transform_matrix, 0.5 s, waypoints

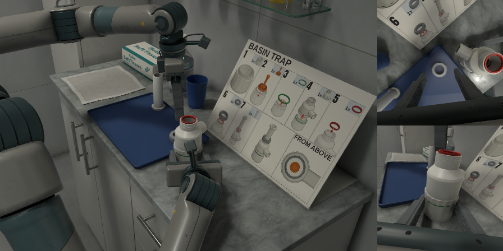R 519 -269 29, 67 67 -33, 71 -71 0, 71. L 589 -180 109, 5 -9 -99, -75 -66 2, 73. Base. Camera -131 -787 660, 66 52 -54, 63 -77 2
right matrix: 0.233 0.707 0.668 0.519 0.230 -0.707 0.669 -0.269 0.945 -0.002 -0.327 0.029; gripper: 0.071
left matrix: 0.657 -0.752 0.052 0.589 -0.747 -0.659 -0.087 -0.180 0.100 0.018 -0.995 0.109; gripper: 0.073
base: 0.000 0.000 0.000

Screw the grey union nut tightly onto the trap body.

right matrix: 0.233 0.706 0.669 0.519 0.230 -0.708 0.668 -0.269 0.945 -0.002 -0.327 0.029; gripper: 0.061
left matrix: 0.685 -0.728 0.002 0.589 -0.728 -0.685 -0.001 -0.177 0.002 -0.001 -1.000 0.018
